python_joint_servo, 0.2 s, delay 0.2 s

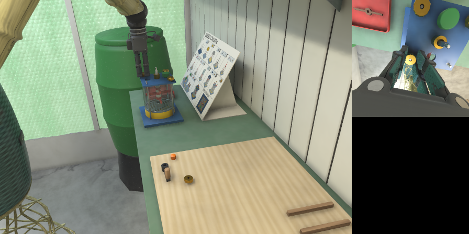R joints 142 -1 49 93 -31 -63 70, 659 183 190, 0 1 -100, -21 -98 -1, 22. Torso joints 527. Base. Camera 445 -900 555, 26 84 -47, 94 -33 -6
arm.servo_j([2.479, -0.019, 0.863, 1.621, -0.538, -1.097, 1.222])
arm.gripper.move(0.022)
torso.move(0.527)
base.move(0.000, 0.000, 0.000)

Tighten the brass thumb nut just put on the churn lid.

arm.servo_j([2.495, -0.032, 0.845, 1.621, -0.510, -1.087, 1.290])
arm.gripper.move(0.000)
